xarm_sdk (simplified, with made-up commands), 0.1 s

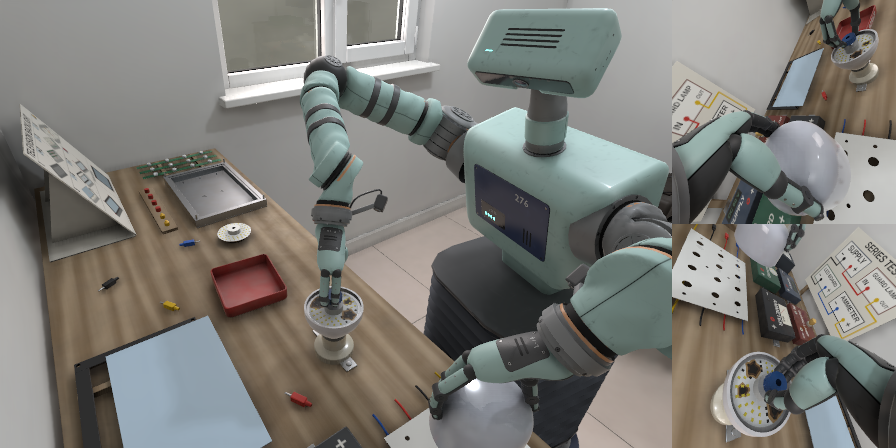R 503 17 133, 0 0 -100, 54 84 0, 20, tips 12 22 104, 18 56 105, 3 55 105. L 448 299 193, 0 0 -100, -91 41 0, 81, tips 13 13 102, 18 -89 104, 4 -89 105. Base. Camera 696 475 591, -33 -77 -54, -92 39 0
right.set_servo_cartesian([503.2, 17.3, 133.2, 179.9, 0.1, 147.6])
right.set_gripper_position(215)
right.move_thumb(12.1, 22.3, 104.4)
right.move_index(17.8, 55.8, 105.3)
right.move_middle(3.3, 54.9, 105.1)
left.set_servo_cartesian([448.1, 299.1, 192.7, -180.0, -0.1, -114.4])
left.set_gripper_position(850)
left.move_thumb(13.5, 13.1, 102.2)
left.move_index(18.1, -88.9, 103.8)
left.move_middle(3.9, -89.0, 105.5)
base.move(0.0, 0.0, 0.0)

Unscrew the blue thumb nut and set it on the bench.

right.set_servo_cartesian([502.7, 16.8, 140.8, 180.0, 0.1, 147.1])
right.set_gripper_position(56)
right.move_thumb(13.0, 33.5, 101.4)
right.move_index(17.6, 47.4, 102.7)
right.move_middle(4.1, 51.4, 104.1)
left.set_servo_cartesian([448.0, 299.2, 192.8, -180.0, 0.0, -114.4])
left.set_gripper_position(785)
left.move_thumb(11.6, -6.9, 105.2)
left.move_index(15.9, -61.4, 106.5)
left.move_middle(5.5, -75.0, 106.5)
base.move(-0.1, 0.0, 0.0)
